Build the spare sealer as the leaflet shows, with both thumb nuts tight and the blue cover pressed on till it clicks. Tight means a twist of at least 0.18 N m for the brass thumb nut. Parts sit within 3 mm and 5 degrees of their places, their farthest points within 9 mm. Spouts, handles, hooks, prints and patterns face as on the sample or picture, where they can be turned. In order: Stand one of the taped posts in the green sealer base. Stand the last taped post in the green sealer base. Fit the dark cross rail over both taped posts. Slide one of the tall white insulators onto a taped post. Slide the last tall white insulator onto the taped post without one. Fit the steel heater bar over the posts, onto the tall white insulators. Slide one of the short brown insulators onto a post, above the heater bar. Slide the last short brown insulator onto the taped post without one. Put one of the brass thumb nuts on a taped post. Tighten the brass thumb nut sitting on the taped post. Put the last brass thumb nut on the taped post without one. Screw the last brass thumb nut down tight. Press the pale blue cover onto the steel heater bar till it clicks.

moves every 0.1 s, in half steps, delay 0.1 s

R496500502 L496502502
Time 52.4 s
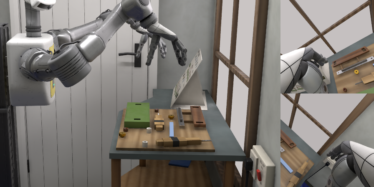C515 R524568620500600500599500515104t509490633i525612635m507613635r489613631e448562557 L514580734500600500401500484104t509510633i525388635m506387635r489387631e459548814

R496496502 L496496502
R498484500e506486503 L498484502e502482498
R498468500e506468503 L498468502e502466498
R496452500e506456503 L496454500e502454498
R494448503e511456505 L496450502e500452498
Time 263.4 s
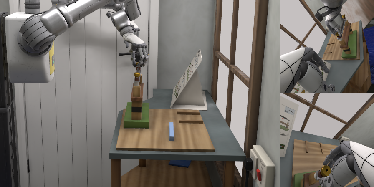C515 R499592749500600500583500444033t514526634i525575636m507575635r489576631e477504688 L487580816500600500437500578020t514474634i516424635m507453580r489457571e387530851

R498500496502400500500
R500500496502402500500
R500500496500400500500
R500500496500400500500e535510405
R500500496502402502500t500502500i500498500m499499500r500499500
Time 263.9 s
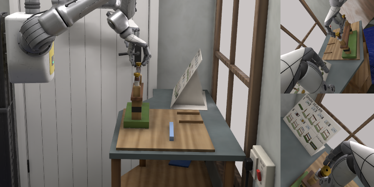C515 R499592749500600499597500523033t514526634i525575636m507575635r489576631e483499668 L487580816500600500437500578020t514474634i516424635m507453580r489457571e387530851

R500500496502416502500t501505500i500494500m499495500r500495500
R501502496502438502500t501506500
R500502498502464502500t501505500i500494500m500495500r500495500
Rt501504500i500499500m500495500r500495500
Rt500499500m500495500r500495500
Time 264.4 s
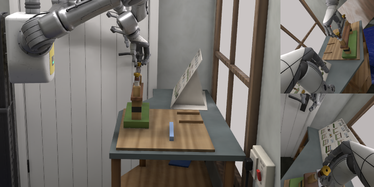C515 R499592749500600500562500579023t515531635i525570636m506570635r489570631e490506650 L487580816500600500437500578020t514474634i516424635m507453580r489457571e387530851

Rt501506498i500495498m500499499r500494500
Rt501512496i499491497m500498498
R500502496t501515496
Rt501513497m500497499
R500502496t501512497i499492498
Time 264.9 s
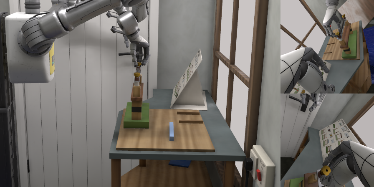C515 R499592749500600500562500578021t516532634i525569635m506570635r489563631e491506649 L487580816500600500437500578020t514474634i516424635m507453580r489457571e387530851

Rt501512497
Rt501513497i499491498m500496499
Rt501513497
Rt501513496
R498502498500508500500t501514496i499490497
R498502498500526500500t501514496m500496498
R498502498500550500500t501514496e478466551
R498502498500576500500t501515496
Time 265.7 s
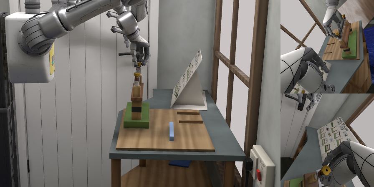C515 R500592749500600500568500573021t516532634i526569636m506570635r489563631e490505651 L487580816500600500437500578020t514474634i516424635m507453580r489457571e387530851

R498502500498594498500t501517495i498489497m500495498
R498502500498600498500t501517495
R498502498498602498500t501517495
R498504498500602498500t501517495e465508595
R498504498500602498500t501517495
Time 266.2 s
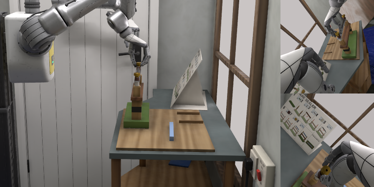C515 R500592749499600500600501502021t516532634i525569636m506570635r489563631e482499673 L487580816500600500437500578020t514474634i516424635m507453580r489457571e387530851

R498502498498604500500t501517495
R498504498498602500500t501517495
R498504498500602500500t501517495
R496504500500602500500t501517495
R496504500500602502500t501517495
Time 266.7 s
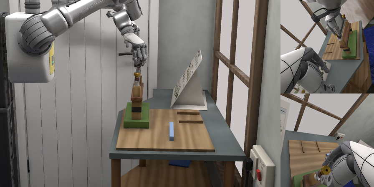C515 R500592749501600500562500422020t516532634i525569636m506569635r489563631e477507691 L487580816500600500437500578020t514474634i516424635m507453580r489457571e388530851

R498504498500594502500t501517495
R498504498500576500500t501517495
R498504498500550500500t501510497i499493498m500497499
R498504498500524502500t500502500i500499500m500499500
Rt500499500i500501500m500501500r500501500
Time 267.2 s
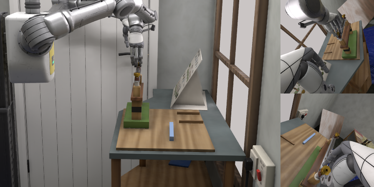C515 R500592750501600499497499400020t516532634i525569636m506570635r489563631e478520698 L487580816500600500437500578020t514474634i516424635m507453580r489457571e387530851

hold
Rt500499500i500501500m500501500r500502500
R498502498502500500500i500501500m500501500r500502500
Rt499496500i500504500m500505500r500505500
Rt499496500i499506500m500506500r500508500
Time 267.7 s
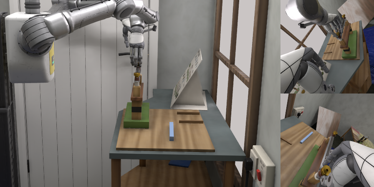C515 R500592750500600500491500400025t515530634i525571636m506571635r489565631e479521698 L487580816500600500437500578020t514474634i516424635m507453580r489457571e387530851

Ri499505499r500510500
Ri500502499m500501500
R496500497i500499500m500499500
hold
hold
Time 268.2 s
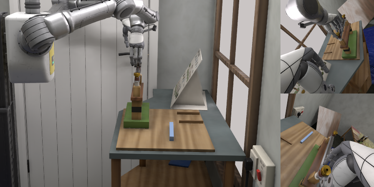C515 R500592750500600500491500400034t515526634i525576635m506577635r489576631e479521698 L487580816500600500437500578020t514474634i516424635m507453580r489457571e387530851

hold
R498500496500478500500
R498500496500456500500
R498500496500430500500
R498500496500410500500
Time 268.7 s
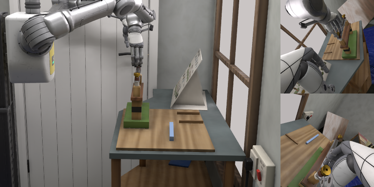C515 R499592750500600500512500401033t515526634i525575636m506576635r489576631e478518697 L487580816500600500437500578020t514474634i516424635m507453580r489457571e387530851

R498498496500400500500
R498498496500398500500
R498500496500400500500
R500500496502400500500
R499500494502400500500
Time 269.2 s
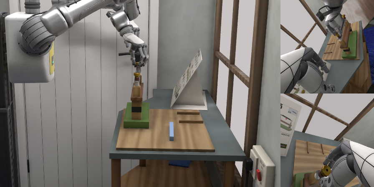C515 R499592750500600499585500447033t515526634i525575636m506576635r489576631e478505687 L487580816500600500437500578020t514474634i516424635m507453580r489457571e387530851

R497500494500400500500
R498500496500400500500e526486416
R498500496500398502500
R500500496502398502500
R499502494502404502500t500502500i500497500m500499500r500498500
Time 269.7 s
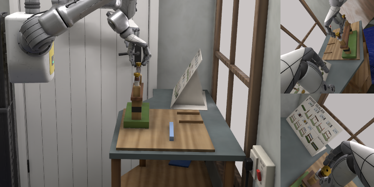C515 R499592749500600499593500536033t515526634i525575636m506576635r489576631e484500667 L487580816500600500437500578020t514474634i516424635m507453580r489457571e387530851

R501502494502422500500t501506500i500494500m500495500r500494500
R501502496502442502500i500494500m500492500
R500500500502468502500t501505500i500494500m500495500r500495500
Rt500501500i500499499m500495500r500494500e503506492
Rt500504499i500496499m500500499r500494500
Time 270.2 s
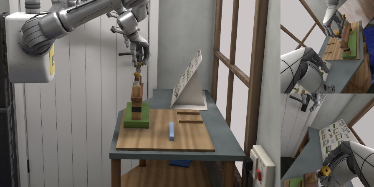C515 R499592749501600500562500579023t515530635i525570636m506570635r489570631e491508649 L487580816500600500437500578020t514474634i516424635m507453580r489457571e387530851

Rt501511497i499493498m500499499
R498502496500504500500t502518494i499490497m500497498
R500502496500520502500t502518495i499490497
R498502498500542502500t501516495i499489497m500495499r500499500
R496500499500570500500t501516496
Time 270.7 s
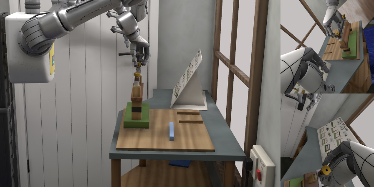C515 R500592749499600500569500573021t516533634i526569636m507570635r489565631e491506650 L487580816500600500437500578020t514474634i516424635m507453580r489457571e387530851

R496502500500590498500t501516496
R498502500500602498500t501516495m500495498
R498502498498604500500t501516495e464488601
R498502498498604500500t501516495
R498502498498602498500t501516495
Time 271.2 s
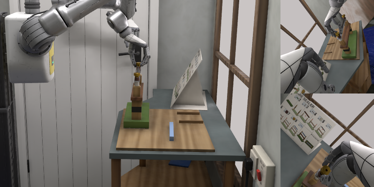C515 R499592749499600501600501508020t516533634i526569636m507569635r489564631e483500670 L487580816500600500437500578020t514474634i516424635m507453580r489457571e387530851

R498502498498602498500t501516495
R498502496498604500500t501516495
R498502496498604500500t501516495
R498502498500602500500t501516495
R498502498500602500500t501516495
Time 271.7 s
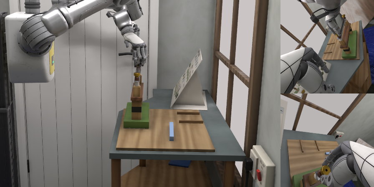C515 R499592749500600500567501426020t516532634i526569636m507569635r489564631e478508690 L487580816500600500437500578020t514474634i516424635m507453580r489457571e387530851

R498502496500600500500t501516495
R498502496500582500500t502516495
R498502496500558500500t501512497i498492498m500497499
R498502496500530500500t500504499i499497499m500499499
R498502498500510500500t500499500i500501500m500501500
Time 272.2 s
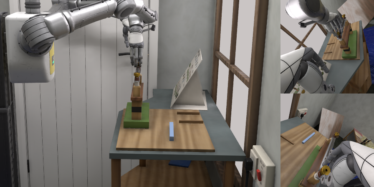C515 R499592749500600500493500400021t516532634i525569636m507570635r489564631e479520697 L487580816500600500437500578020t514474634i516424635m507453580r489457571e387530851

Rr500501500
Rt500499500i500501500m500501500r500502500
R498502496i500501500m500501500
Rt500497500i500503500m500503500r500504500
Rt499495500i500506500m500505500r500507500
Ri499504500m500504500r500510500
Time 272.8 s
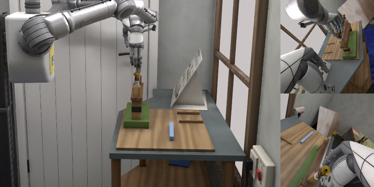C515 R499592749500600500492500400026t515530634i526572636m507572635r489566631e479521697 L487580816500600500437500578020t514474634i516424635m507453580r489457571e387530851

Rt500498500m500502500
R498500496500490500500
R498500496500472500500
R498500496500448500500e488466499
R498500496500422500500
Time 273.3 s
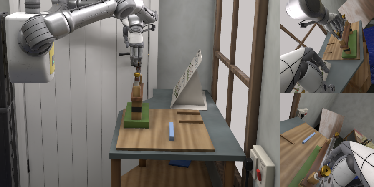C515 R499592749500600500500500400033t515526634i525576636m507576635r489576631e479520697 L487580816500600500437500578020t514474634i516424635m507453580r489457571e387530851

R498500496500406500500
R498500496500400500500
R498500496500398500500
R498500496502398500500
R498498496502400500500
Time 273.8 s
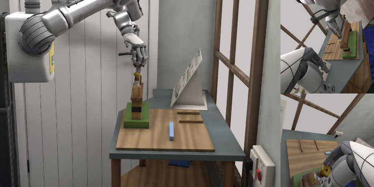C515 R499592749500600500573500431033t515526634i525576636m507576635r489576631e478507689 L487580816500600500437500578020t514474634i516424635m507453580r489457571e387530851

R498498496500402500500e517470429
R498500496500400500500
R498500496502400500500
R500502496502400502500
R499502494500400502500e536522403
